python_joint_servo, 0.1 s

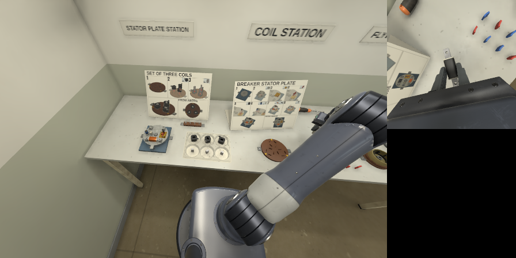R joints 48 51 60 3 48 -12, 502 -474 966, 27 -24 -93, -61 -79 3, 26. Torso joints 513. Base. Head 6 53. Camera 15 159 1531, 60 6 -79, 10 -100 0
arm.servo_j([0.831, 0.886, 1.045, 0.044, 0.842, -0.209])
arm.gripper.move(0.026)
torso.move(0.513)
base.move(0.000, 0.000, 0.000)
head.move(0.098, 0.918)

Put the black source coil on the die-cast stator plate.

arm.servo_j([0.760, 0.767, 1.227, 0.043, 0.791, -0.314])
arm.gripper.move(0.000)
head.move(0.097, 0.918)
